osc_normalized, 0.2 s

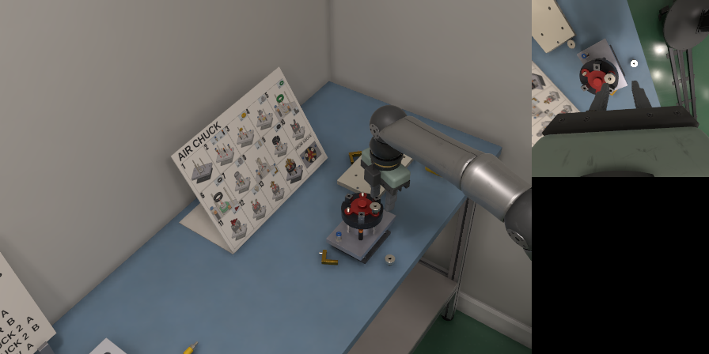R 568 137 195, 4 0 -100, -100 0 -4, 41. Base. Camera -197 790 1256, 64 -31 -70, -51 -85 -9

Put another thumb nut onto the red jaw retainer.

[-0.036, 0.001, -0.028, -0.010, -0.012, 0.400, 0.26, 0.000, 0.000, 0.000]
